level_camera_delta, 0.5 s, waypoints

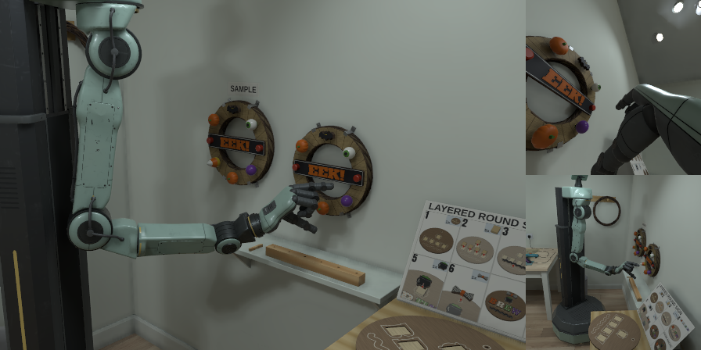R 157 378 1288, 95 21 22, 26 -94 -24, 83, tips 19 -13 147, 20 125 148, 8 53 90, -14 48 80. Camera 566, 0 22 98, 100 -1 0

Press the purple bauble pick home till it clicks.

done
